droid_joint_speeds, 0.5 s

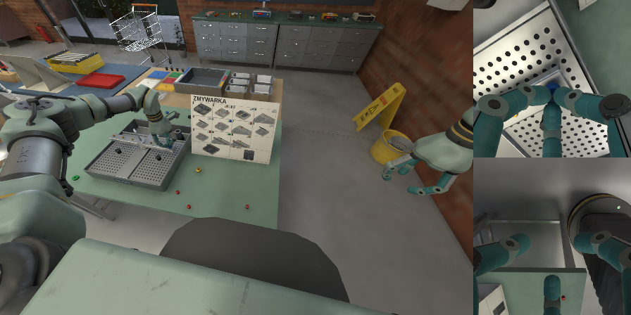R joints 110 70 -101 114 -119 115 35, 409 -383 290, 0 0 -100, -87 50 0, 48, tips 0 -32 147, 28 16 147, -28 16 147. L joints 87 52 -106 70 -110 85 -98, 553 439 115, 1 0 -100, -1 -100 0, 6, tips 0 10 145, 10 -5 146, -10 -6 145. Torso joints 480. Base. Camera 99 14 660, 62 13 -78, 20 -98 0

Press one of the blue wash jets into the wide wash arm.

[0.00, 0.00, 0.00, 0.00, 0.00, 0.00, 0.00, 0.66, 0.000, 0.000, 0.000, 0.000, 0.000, 0.000, 0.000, 0.000, 0.000, 0.09, 0.02, -0.01, 0.05, -0.02, 0.08, -0.01, 1.00, 0.000, -0.002, -0.001, -0.002, 0.001, -0.002, 0.001, 0.001, 0.000, 0.000, 0.000, 0.000, 0.000]
